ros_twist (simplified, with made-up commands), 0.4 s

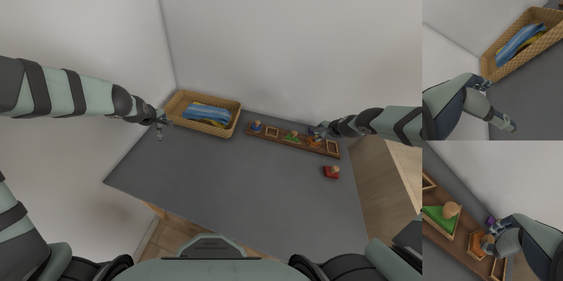R 543 -458 53, 4 -1 -100, 91 -41 4, 15, tips 13 24 104, 18 52 105, 4 53 105, -11 47 102. L 523 184 131, 0 0 -100, -100 1 0, 81, tips 13 11 103, 18 -85 105, 3 -90 105, -11 -90 103. Base. Head 0 52. Camera 129 -1 555, 62 0 -79, 0 -100 0

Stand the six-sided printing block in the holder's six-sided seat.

right_twist: {linear: {x: -0.001, y: 0.000, z: -0.001}, angular: {x: 0.00, y: 0.00, z: 0.00}}
right_gripper: {position: 0.018}
right_thumb: {thumb_x: -0.003, thumb_y: -0.041, thumb_z: 0.011}
right_index: {index_x: 0.002, index_y: 0.026, index_z: 0.009}
right_middle: {middle_x: 0.000, middle_y: 0.017, middle_z: 0.006}
right_ring: {ring_x: 0.000, ring_y: 0.000, ring_z: 0.000}
left_twist: {linear: {x: 0.000, y: 0.000, z: 0.000}, angular: {x: 0.00, y: 0.00, z: 0.00}}
left_gripper: {position: 0.080}
left_thumb: {thumb_x: 0.000, thumb_y: 0.000, thumb_z: 0.000}
left_index: {index_x: 0.000, index_y: 0.000, index_z: 0.000}
left_middle: {middle_x: 0.000, middle_y: 0.000, middle_z: 0.000}
left_ring: {ring_x: 0.000, ring_y: 0.000, ring_z: 0.000}
cmd_vel: {linear: {x: 0.000, y: 0.000}, angular: {z: 0.000}}
head: {pan: 0.00, tilt: 0.00}
